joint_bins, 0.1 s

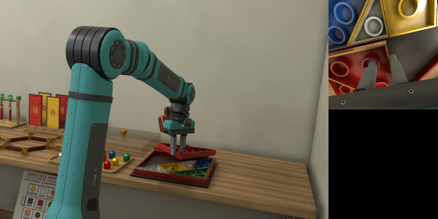R joints -7 4 107 0 69 -56, 672 73 57, 0 -1 -100, -89 45 -1, 26. Camera -536 -620 468, 83 53 -18, 54 -84 7

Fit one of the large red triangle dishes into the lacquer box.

128 128 128 128 128 128 50
